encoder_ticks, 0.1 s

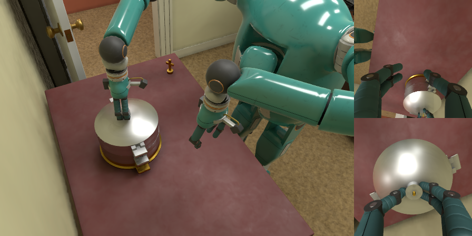R joints 100 42 -88 69 104 -80 -14, 563 -126 973, 1 2 -100, 50 87 2, 25, tips 0 -21 145, 12 21 146, -12 21 146. L joints 100 63 -79 105 -74 81 75, 441 141 1040, 2 -11 -99, 98 21 0, 43, tips 0 31 146, 12 -29 147, -12 -29 147. Torso joints 487. Base. Camera 772 508 1680, -36 -55 -75, -84 55 0
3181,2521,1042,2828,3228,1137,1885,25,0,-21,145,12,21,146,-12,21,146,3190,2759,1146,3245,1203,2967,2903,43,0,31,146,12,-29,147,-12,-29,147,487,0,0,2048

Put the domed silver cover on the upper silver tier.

3180,2521,1042,2827,3227,1138,1884,31,0,-25,145,12,25,147,-12,24,146,3189,2759,1146,3244,1203,2967,2903,43,0,31,146,12,-29,147,-12,-29,147,487,0,0,2048
